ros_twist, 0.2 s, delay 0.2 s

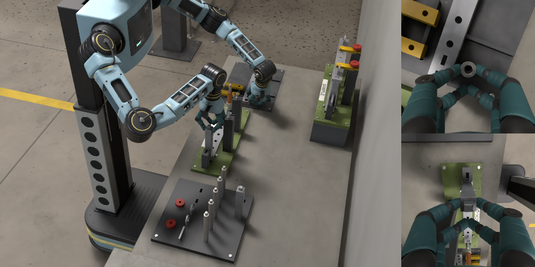R 415 -115 159, -2 -1 -100, -100 0 2, 17, tips 18 -16 129, 19 17 130, -19 5 126, -19 -5 126. L 515 261 15, -13 32 -94, 94 35 0, 16, tips 18 16 130, 19 -16 130, -19 -5 126, -19 5 126. Base. Camera 779 -1359 1319, -23 70 -68, 95 31 0

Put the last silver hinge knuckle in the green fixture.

right_twist: {linear: {x: -0.004, y: -0.001, z: -0.018}, angular: {x: 0.00, y: 0.00, z: 0.00}}
right_gripper: {position: 0.002}
right_thumb: {thumb_x: 0.000, thumb_y: 0.000, thumb_z: 0.000}
right_index: {index_x: 0.000, index_y: 0.000, index_z: 0.000}
right_middle: {middle_x: 0.000, middle_y: 0.000, middle_z: 0.000}
right_ring: {ring_x: 0.000, ring_y: 0.000, ring_z: 0.000}
left_twist: {linear: {x: 0.000, y: 0.000, z: 0.000}, angular: {x: 0.00, y: 0.00, z: 0.00}}
left_gripper: {position: 0.000}
left_thumb: {thumb_x: 0.000, thumb_y: 0.000, thumb_z: 0.000}
left_index: {index_x: 0.000, index_y: 0.000, index_z: 0.000}
left_middle: {middle_x: 0.000, middle_y: 0.000, middle_z: 0.000}
left_ring: {ring_x: 0.000, ring_y: 0.000, ring_z: 0.000}
cmd_vel: {linear: {x: 0.000, y: 0.000}, angular: {z: 0.00}}
